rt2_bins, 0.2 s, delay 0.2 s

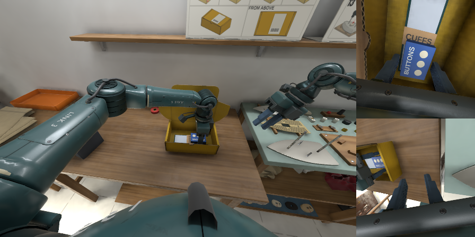R 477 -259 150, -3 42 -91, 7 -90 -42, 34. L 478 -38 32, 0 -1 -100, 100 7 0, 62. Base. Head 8 42. Camera 112 11 472, 74 10 -67, 14 -99 0

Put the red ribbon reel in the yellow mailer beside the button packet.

0 128 128 128 128 128 128 176 129 128 150 128 128 128 110 128 128 128 128 128
